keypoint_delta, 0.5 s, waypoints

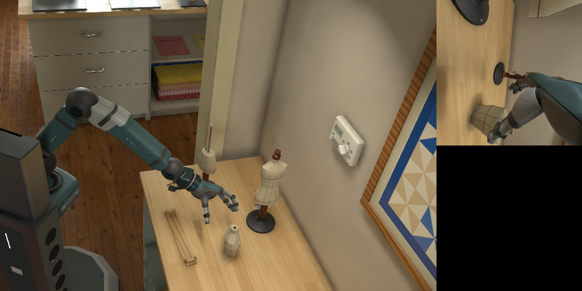R 132 1225 1087, 44 65 -62, 82 0 58, 96, tips 15 -10 124, 21 103 125, 4 103 125. Base. Camera 1330, 6 64 76, 99 -10 0

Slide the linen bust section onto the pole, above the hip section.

R513518484497498500499497497t500502500i500498500m500499500 B500500500
